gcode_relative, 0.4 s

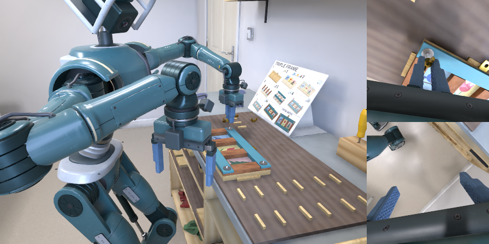R 299 -331 194, 0 0 -100, 94 -34 0, 110. L 425 271 92, 0 0 -100, 56 -83 0, 13. Base. Camera 368 -844 515, -12 92 -36, 99 12 -2

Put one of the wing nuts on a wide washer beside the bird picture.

T2 G91 G1 X0.2 Y0.5 Z-8.5 A0.0 B0.0 C-0.3 S7.8
